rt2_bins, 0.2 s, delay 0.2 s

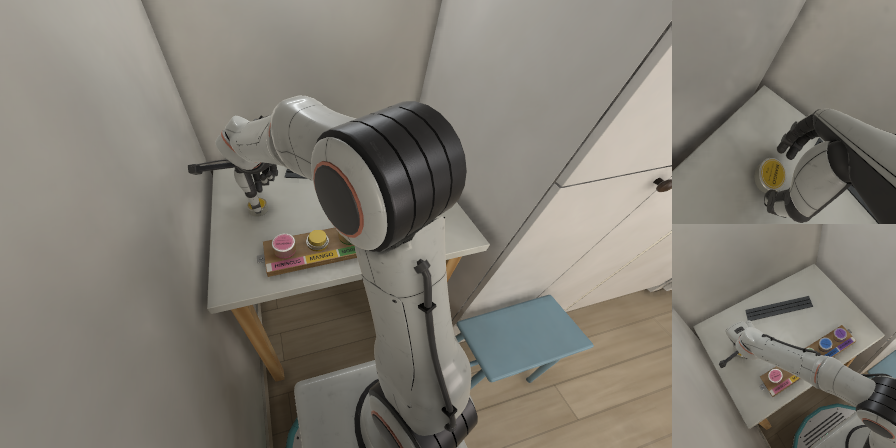R 674 209 51, -1 0 -100, 100 -1 -1, 66, tips 21 23 177, 34 110 178, 9 110 177, -14 57 94, -30 55 85. Camera 18 137 622, 65 -17 -74, -25 -97 0

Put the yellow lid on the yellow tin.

0 128 128 116 128 128 128 168 128 133 128 128 124 128 128 125 128 128 128 128 128 128 128
